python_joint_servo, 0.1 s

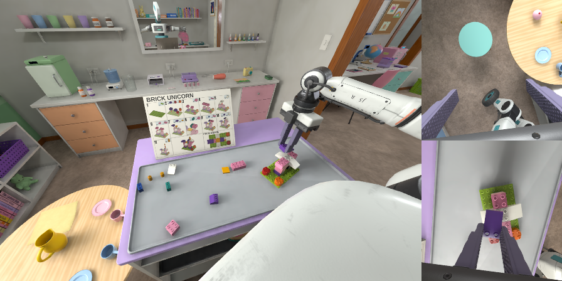R joints 104 104 -97 107 -91 97 -66, 297 -548 141, 0 1 -100, -94 35 0, 31. L joints -51 69 73 121 -91 114 -111, 255 500 180, 0 0 -100, 84 -55 0, 128. Torso joints 333. Base. Head -37 40. Camera 138 -51 532, 61 -46 -65, -60 -80 0
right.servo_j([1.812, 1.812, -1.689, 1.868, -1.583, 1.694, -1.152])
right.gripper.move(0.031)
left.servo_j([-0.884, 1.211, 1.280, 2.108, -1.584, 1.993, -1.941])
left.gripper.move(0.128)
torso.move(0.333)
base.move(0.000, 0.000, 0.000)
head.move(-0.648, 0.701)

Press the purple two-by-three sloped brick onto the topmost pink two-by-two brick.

right.servo_j([1.790, 1.859, -1.677, 1.785, -1.607, 1.689, -1.519])
right.gripper.move(0.000)
head.move(-0.646, 0.702)
